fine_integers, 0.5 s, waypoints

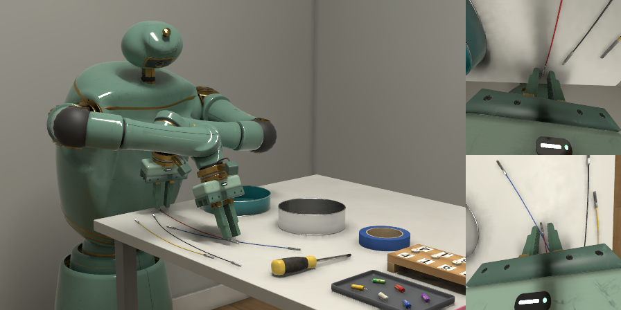R 645 -185 24, 39 -1 -92, -4 -100 0, 18. L 335 -104 25, -24 10 -96, -38 -92 0, 18. Camera 1760 -1430 524, -65 73 -19, 75 66 -1
64501,-18481,2448,30734,-633,6287,1763,33479,-10436,2518,-30007,5967,4055,1762

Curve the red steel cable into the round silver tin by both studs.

64552,-18575,1333,30767,-423,6287,1763,33535,-10496,1173,-30106,6011,3960,1762
